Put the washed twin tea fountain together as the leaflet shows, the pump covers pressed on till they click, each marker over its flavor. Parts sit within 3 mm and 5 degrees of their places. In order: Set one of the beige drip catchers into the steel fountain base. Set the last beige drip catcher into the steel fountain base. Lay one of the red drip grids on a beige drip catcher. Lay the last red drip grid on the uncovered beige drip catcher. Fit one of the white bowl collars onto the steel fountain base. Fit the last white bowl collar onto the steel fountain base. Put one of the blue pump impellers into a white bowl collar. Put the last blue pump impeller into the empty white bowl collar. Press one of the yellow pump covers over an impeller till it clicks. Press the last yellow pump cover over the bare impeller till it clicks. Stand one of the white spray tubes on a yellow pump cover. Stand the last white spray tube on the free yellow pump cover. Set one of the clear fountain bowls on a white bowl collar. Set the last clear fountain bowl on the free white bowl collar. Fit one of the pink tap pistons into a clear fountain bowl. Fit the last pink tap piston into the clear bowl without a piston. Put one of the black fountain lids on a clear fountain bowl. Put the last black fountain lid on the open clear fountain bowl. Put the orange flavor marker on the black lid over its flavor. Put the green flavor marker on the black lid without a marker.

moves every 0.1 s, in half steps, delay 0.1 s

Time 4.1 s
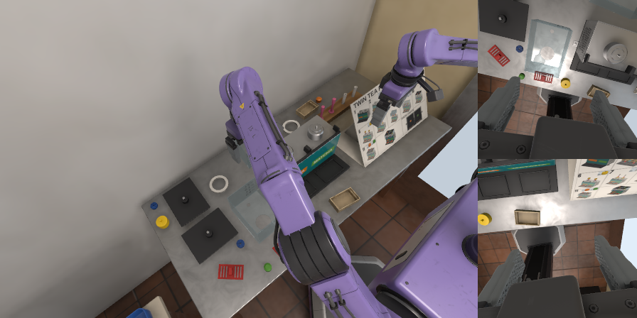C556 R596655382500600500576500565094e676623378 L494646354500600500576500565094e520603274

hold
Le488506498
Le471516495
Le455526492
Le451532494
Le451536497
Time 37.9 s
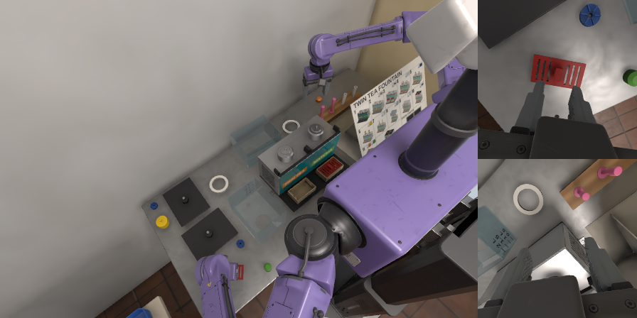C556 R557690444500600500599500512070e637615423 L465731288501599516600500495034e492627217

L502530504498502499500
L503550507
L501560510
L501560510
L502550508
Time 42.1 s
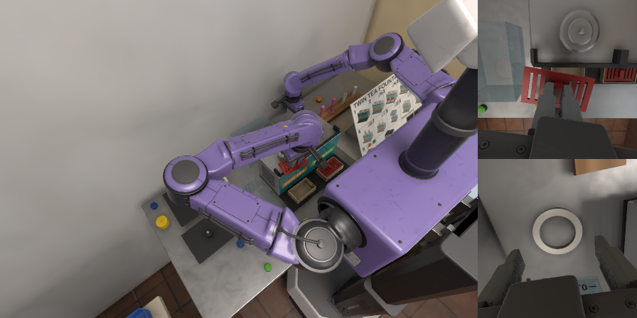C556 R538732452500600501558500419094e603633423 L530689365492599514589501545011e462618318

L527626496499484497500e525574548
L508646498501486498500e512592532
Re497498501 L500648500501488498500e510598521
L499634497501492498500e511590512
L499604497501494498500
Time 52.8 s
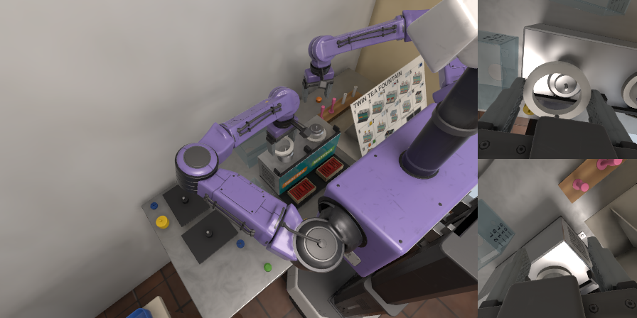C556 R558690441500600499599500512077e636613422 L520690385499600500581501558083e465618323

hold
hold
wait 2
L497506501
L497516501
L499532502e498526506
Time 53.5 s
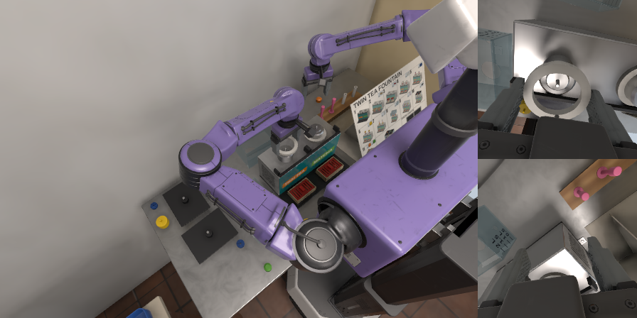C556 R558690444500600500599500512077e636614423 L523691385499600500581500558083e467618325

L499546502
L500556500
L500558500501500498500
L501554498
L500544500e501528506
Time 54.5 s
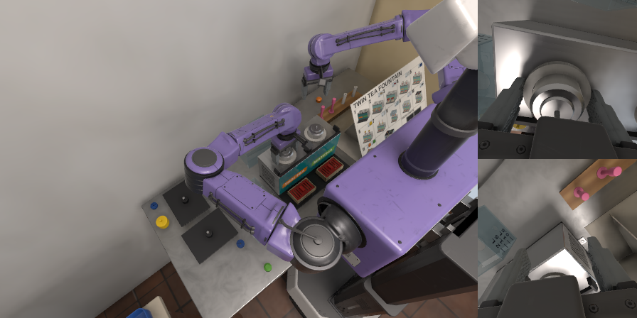C556 R558690444500600500599500512077e636614423 L522707386500600500581500558083e467628328

hold
L500500500500500500510
L500500500500500500508
hold
hold
L500490500500500500503
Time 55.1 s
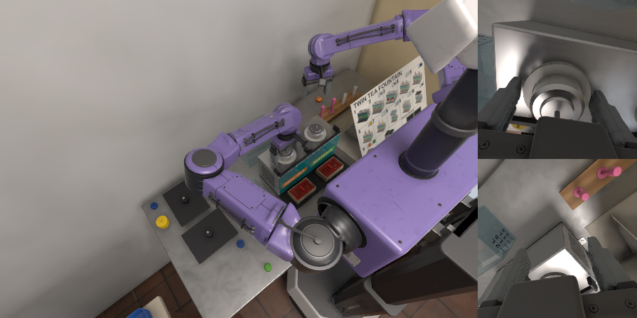C556 R558690444500600500599500512077e636614423 L522707386500600500581500558091e467628327

L500472500
L500444500
L500416500e499456490
L492408497500498500460e497454483
L477420494502498501460
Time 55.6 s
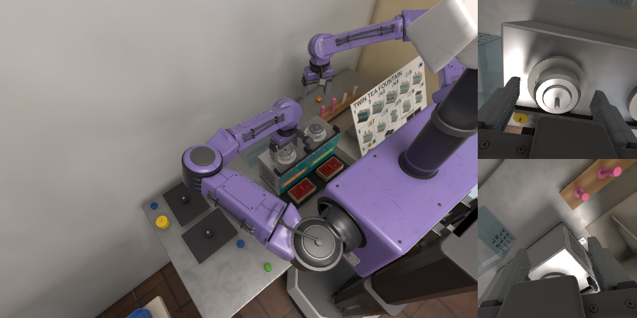C556 R558690444500600500599500512077e636614423 L522699386500600501581500558094e467623326

L446450488502496504467
L408482479504494505500e460494434
L376510472504490505500e449514415
L355532468508484506500e446530401
L346544467511480509500e453534398
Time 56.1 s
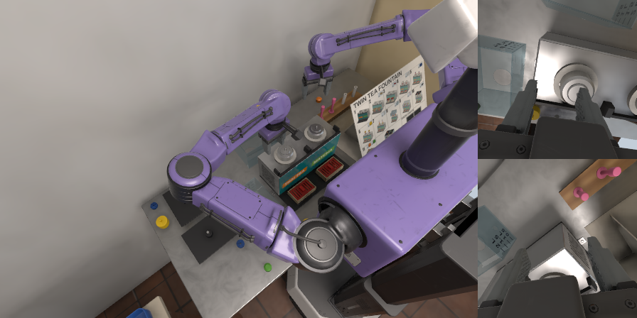C556 R558690444500600500599500512077e636614423 L512689384498600503580500560052e460618315

L344550467513476513500e462536402
L345550468515472517500e471532406
L345554468517470518500e478534408
L345554468517468521500e486532421
L344556467516468523500e490534428
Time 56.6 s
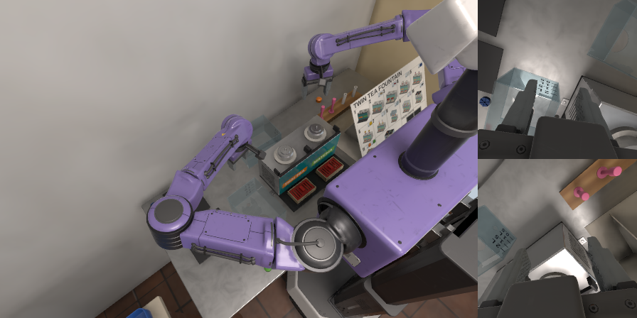C556 R558690444500600500599500512077e636614423 L479699377489599511568500573052e452626293

L344556467514470522500
L344556467513472521500
L345556468510476517500
L347556470509480516500e502524475
L347556470507486512500e501526484
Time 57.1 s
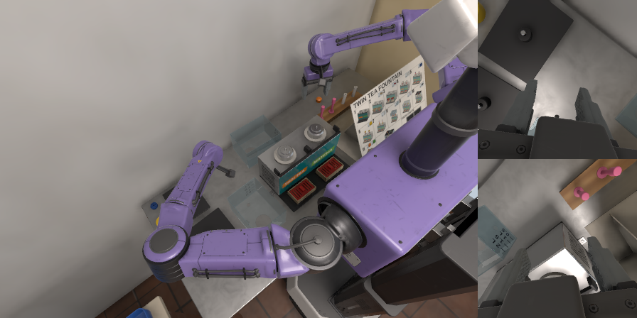C556 R558690444500600500599500512077e636613423 L441712368470594517549500587052e451632281

L347556470503490509500e502528494
L347556470503494507500
L349556471
L356554474
L371548476
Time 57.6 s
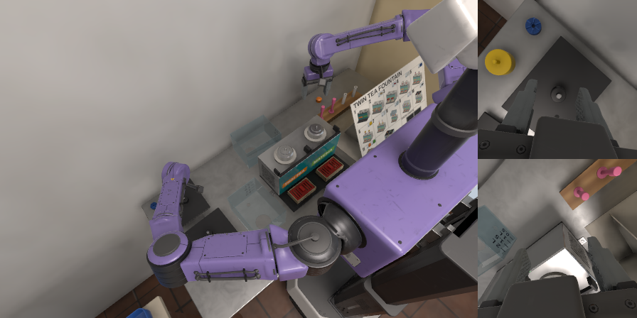C556 R558690444500600500599500512077e636614423 L408725361464592516542500591052e451638280

L399538483
L427526490
L456514497
hold
hold
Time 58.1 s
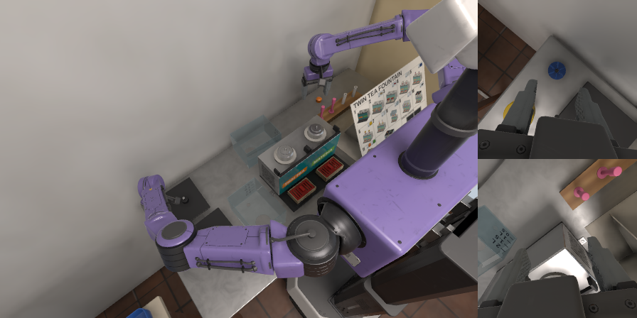C556 R558690444500600500599500512077e636614423 L387733357463592517542500591052e452643289

hold
hold
hold
L492510504
L483522508500498500500
L476540510
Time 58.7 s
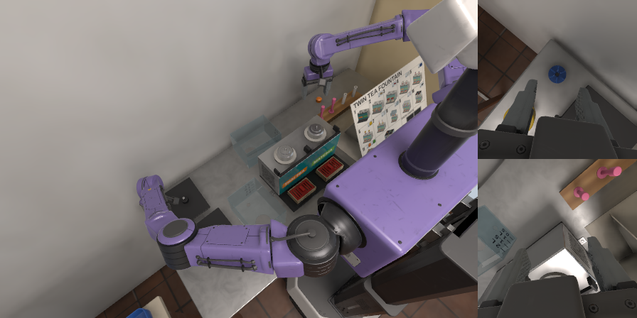C556 R558690444500600500599500512077e636614423 L386733357463591517542500591052e452644290

L474552514
L477552513
L481544511
L487532506
L493520503
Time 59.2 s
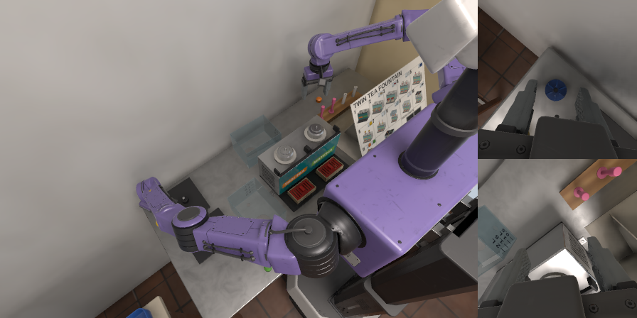C556 R558690444500600500599500512077e636614423 L380743360463592517541500591052e456653302

L496510502
L497504501
hold
hold
hold
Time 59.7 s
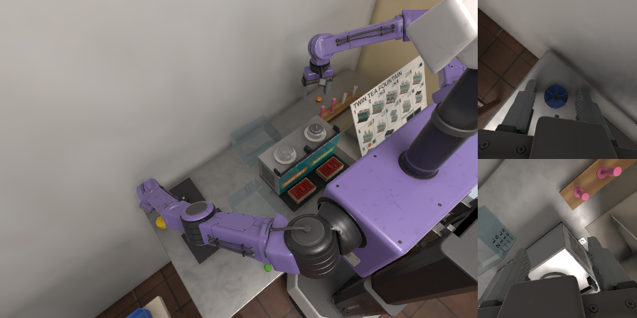C556 R558690444500600500599500512077e636614423 L379746360463591517541500591052e459657306

L500500500500500500474
hold
hold
hold
hold
hold
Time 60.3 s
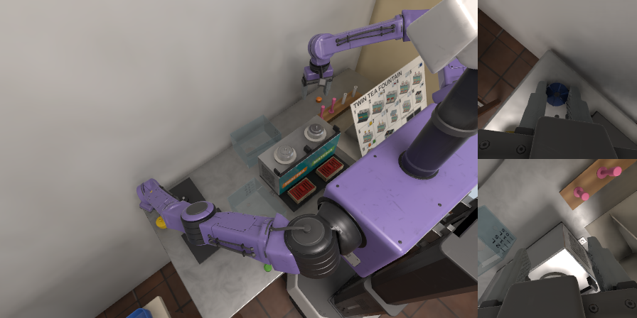C556 R558690444500600500599500512077e636614423 L379746360463591517541500591028e459657306

L502482501
L506464502e476468464
L529448503e465444431
L564442502e461430414
L602436503
L629428505500502500500
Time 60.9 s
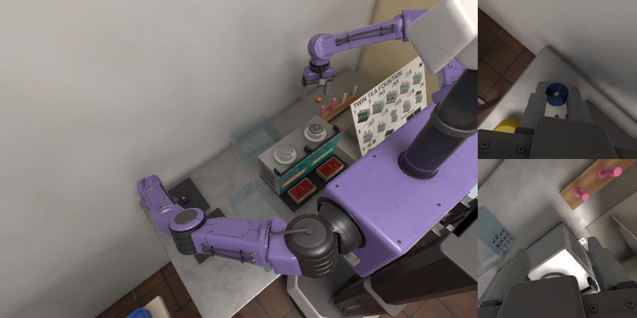C556 R558690444500600500599500512077e636614423 L383739361463591517541500591028e454649297

L645426510
L651424512e494454433
L650426514498502499500
L649428515498504499500
L652430518498506499500
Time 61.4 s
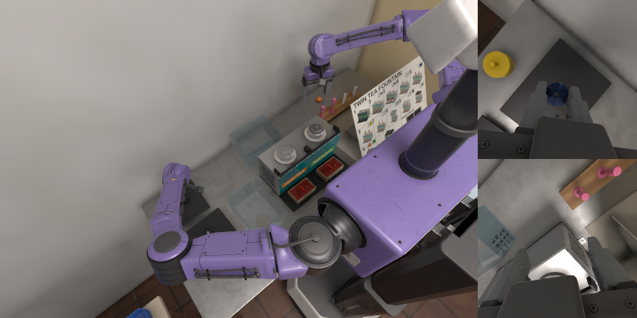C556 R558690444500600500599500512077e636614423 L410724363462591517542500591028e451636280

L652432520498506499500
L654434522500506500500e500480514
L653438523498506499500e499480526
L655440527498508499500e501478549
L654442529498508499500e503470567
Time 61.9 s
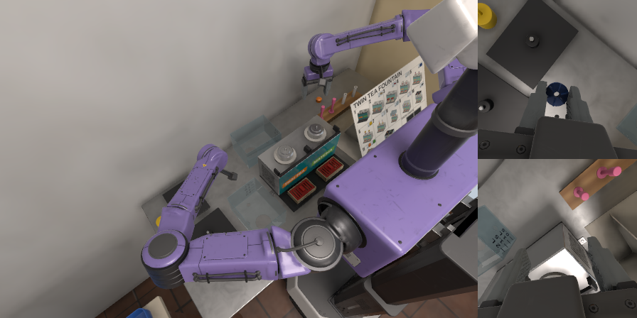C556 R558690444500600500599500512077e636614423 L447708367463591519546500589028e451630279

L657444531498508499500e508464585
L656448533500506500500e515460599
L658454534500506500500e525456610
L657456538500506500500e540452623
L658460541e555450631
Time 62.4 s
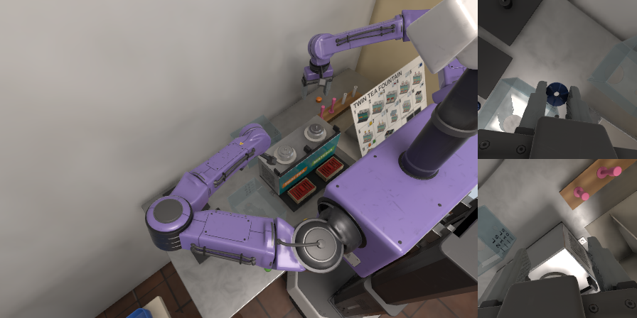C556 R558690444500600500599500512077e636614423 L481696374464591521550500586028e453623297

L657464543498504499500e569452631
L646470540e577460619
L629478538e577468600
L596486529e562484573
L563492521e544490546
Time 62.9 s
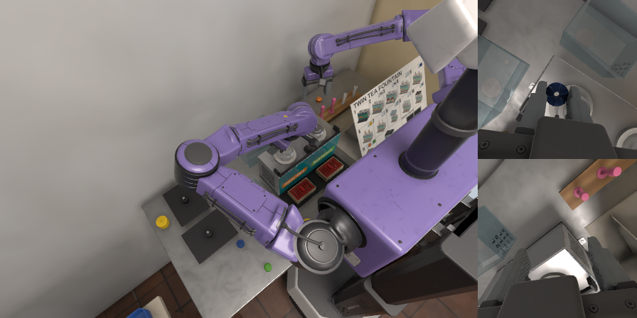C556 R558690444500600500599500512077e636614423 L513688383464591521553501585028e468613324

L531498511
hold
L503500502501502498500
hold
hold
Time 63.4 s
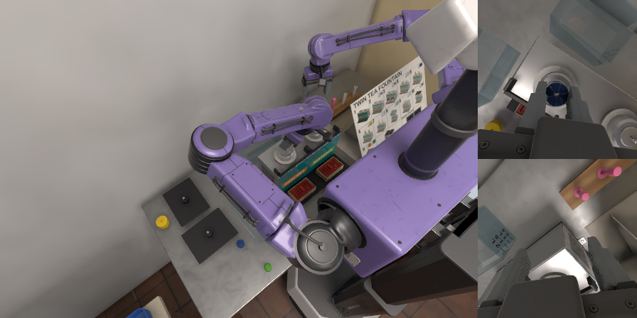C556 R558690444500600500599500512077e636614423 L522688386464591521553501585028e474611331

L499510502
L499522502
L499538502
L499544502
L500540500e499526509
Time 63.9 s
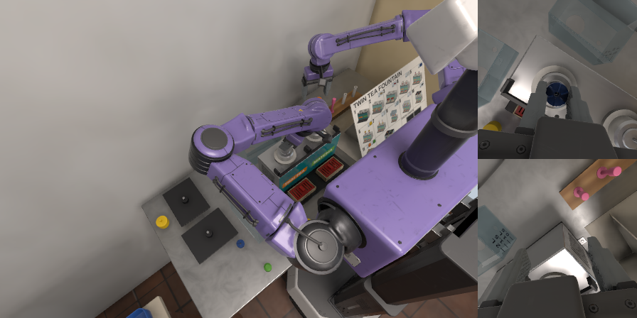C556 R558690444500600500599500512077e636614423 L522691386465591522553500585028e474613332

L500528500501500498497
L501522498
hold
L497506501
hold
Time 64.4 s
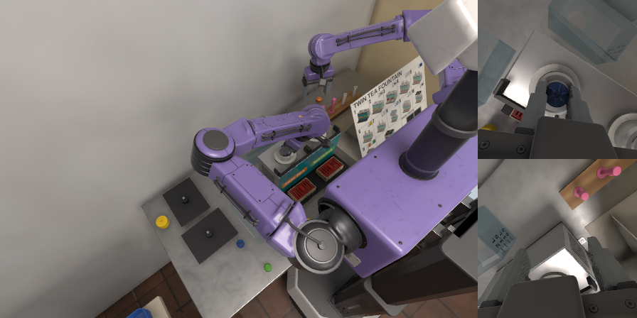C556 R558690444500600500599500512077e636614423 L522696386465591523553499585028e474617333

hold
hold
hold
L499500502500500500500
hold
hold
hold
L500500500
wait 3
L500500500500500500510
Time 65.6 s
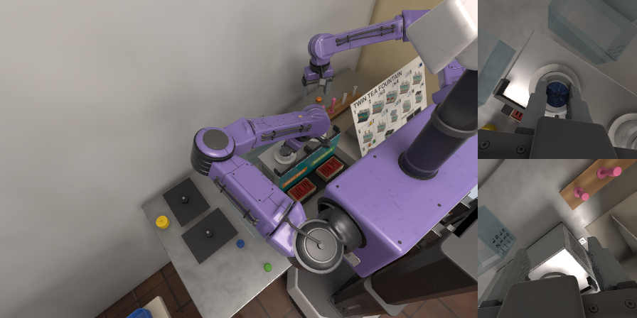C556 R558690444500600500599500512077e636614423 L522696386465591523553499585028e474616333

hold
hold
hold
L501496498500500500510
L505486496
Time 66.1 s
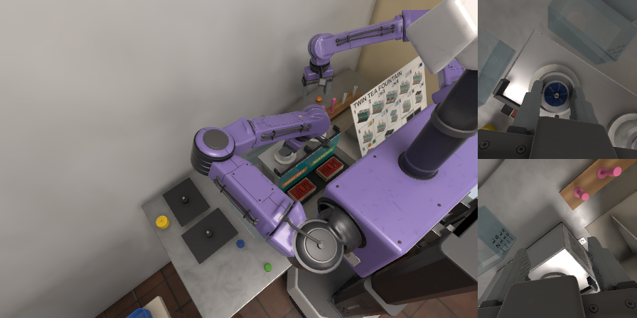C556 R558690444500600500599500512077e636614423 L522696386465591523553499585048e474616333

L507472490498500499500
L498460482
L478458468497498498504e471480461
L442464447494498494500e440490424
L408478426493498488500e415508385
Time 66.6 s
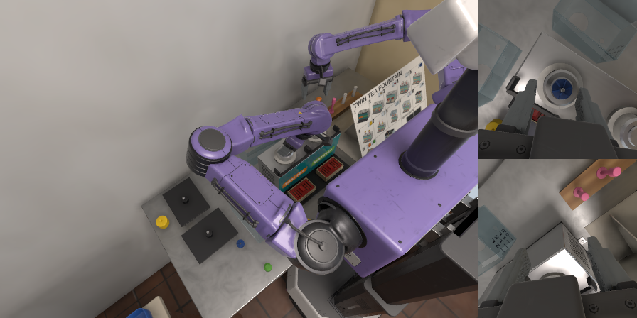C556 R558690444500600500599500512077e636614423 L521689382466592521553500585052e473612330

L384492410489496481500e402522345
L379506400483494474500e411542327
L381518394479494467500e432558315
L388526391473492461500e455562313
L393536390472492455500e479562320
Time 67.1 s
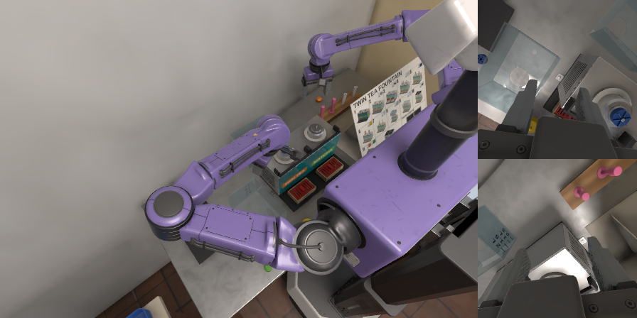C556 R557690444500600500599500512077e636614423 L497689362483598511550499586052e454618298

L397544388470490451500e500556339
L402554388471490449500e513552362
L409566388475492452500
L420580389477494458500
L433594392482494466500
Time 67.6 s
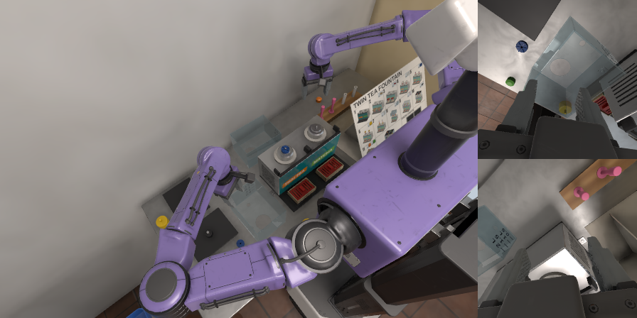C556 R558690444500600500599500512077e636614422 L475700338519598491544499590052e453630263

L451610400485494473500
L471622413489496481500
L494622433493498488500
L511608452496500495500
L518580473
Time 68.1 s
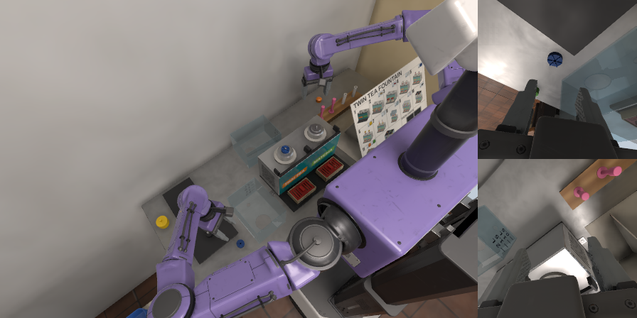C556 R558690444500600500599500512077e636614422 L468724319537592484542500591052e457636253

L517552485
L509526494
hold
hold
hold
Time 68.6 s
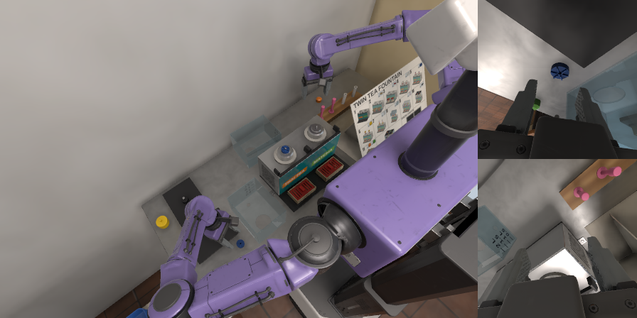C556 R558690444500600500599500512077e636614422 L470733316537591483542500591052e456638255

L509518501
L517538499
L525556495
L524560492
L520550492e496516517
L514534493
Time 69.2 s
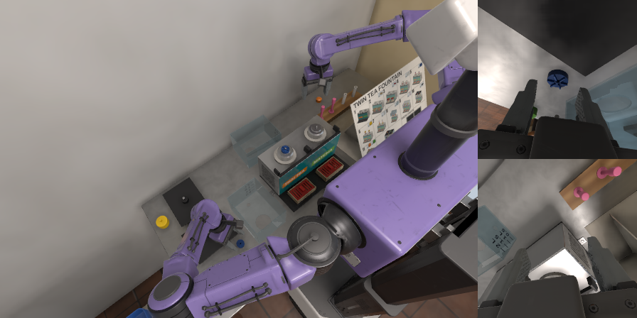C556 R558690444500600500599500512077e636614422 L473741316537591483542500591052e455639259

L508516496
hold
hold
hold
L500500500500498500474
hold
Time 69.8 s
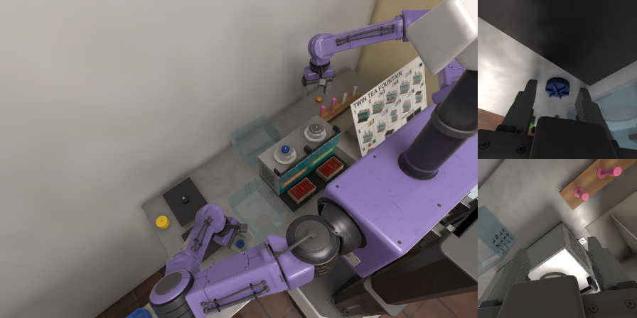C556 R558690444500600500599500512077e636614422 L475746315537592483542500591052e455641260

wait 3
L500502500500500500496
hold
hold
R500486500 L500482500
R503466502 L500458500
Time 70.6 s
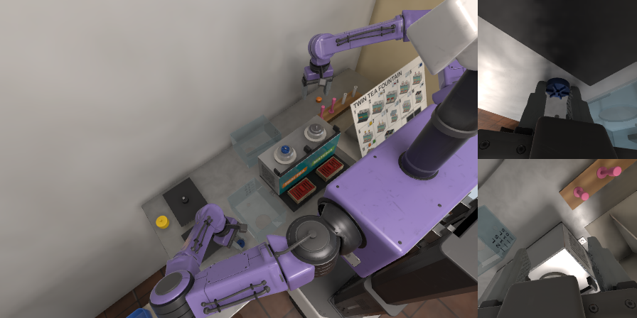C556 R558690444500600500599500512077e636614423 L475746315537592484541500591029e455641260

R513432509 L500416500
R526404515e529474486 L503382499
R541384525 L507356504
R549380531 L514344512498502499500
R548390532 L532348531
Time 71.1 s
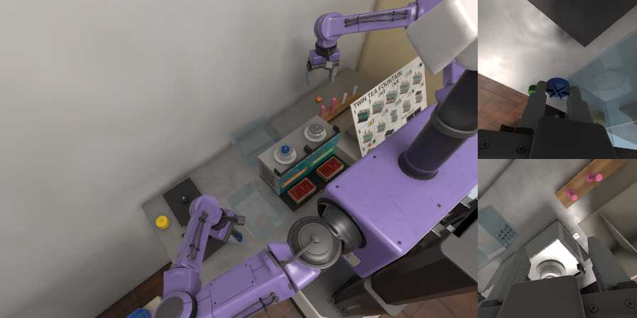C556 R562672447499600500599501512077e641609420 L476724315536592484541499591029e459637250

R540408530 L551360553
R528434523 L571384577
R519458518e506494494 L586406594
R511478509 L599428607e455470624
L606444615e464464644
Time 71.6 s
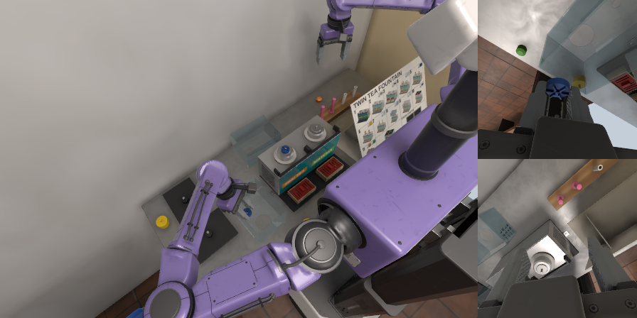C556 R570656452500600500599500512077e645604416 L489697329536592483542501591029e456633255

L612458621e475466659
R500502500 L611468622e491464665
L612476623e507474669
L611482625e524478665
L613488626e541486662
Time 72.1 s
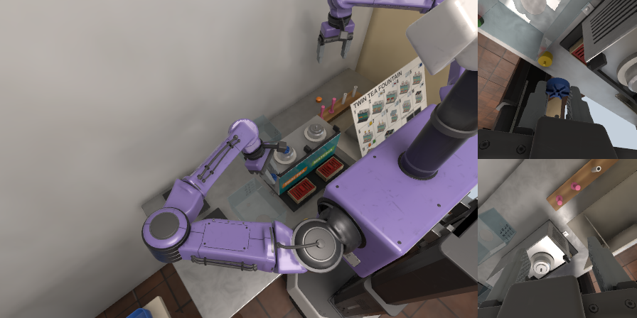C556 R570655453500600500599500512077e646604416 L512689355536592482542501591029e452625289

L612492628e557490656
L612494628e571496649
L611496630e586502642
L609496628e594508628
L607498627e607514620
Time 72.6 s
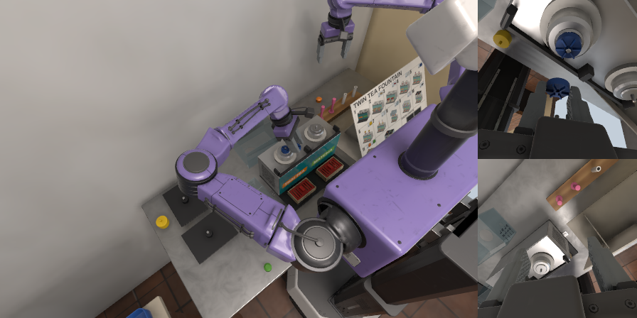C556 R570655453500600500599500512077e646604416 L535687383536591482542501591029e464623323

L600500617e610516602
L588500602e604514582
L565500575e582514557
L543500551
L524500526
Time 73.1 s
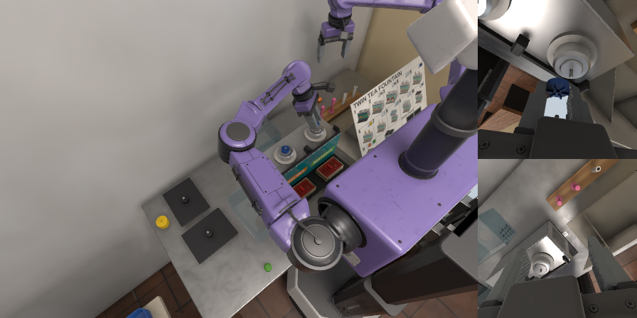C556 R570655453500600500599500512077e646604416 L553687405536591482542501591029e486626344

hold
L503500502
hold
hold
L500512500
L499522502
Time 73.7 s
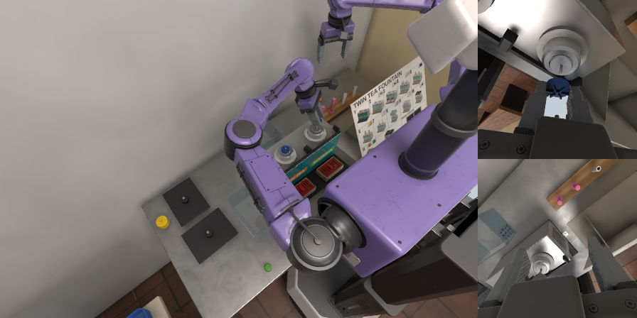C556 R570655453500600500599500512077e646604416 L555687408537591483542500591029e490626347

L499538502
L499546502
L500542500502500501500
L500528500
L500514500e498512499
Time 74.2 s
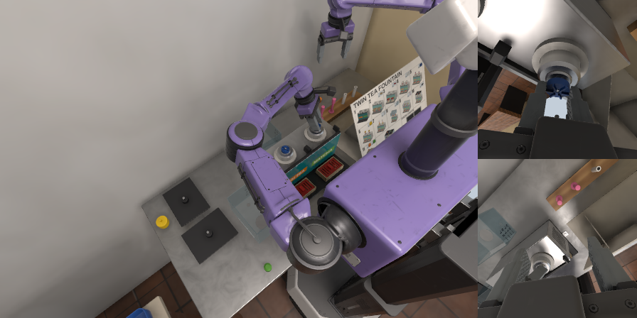C556 R570655453500600500599500512077e646604416 L555695408537592483542500591029e491630347

hold
hold
L500502500
hold
L500502500500500500510
L500502500500500500509
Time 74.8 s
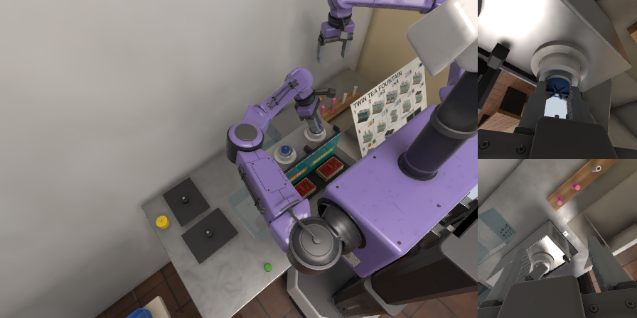C556 R570655452500600500599500512077e646605416 L555696408536592484542500591029e491631347

hold
hold
L500496500500500500510
L494484501
L485470504
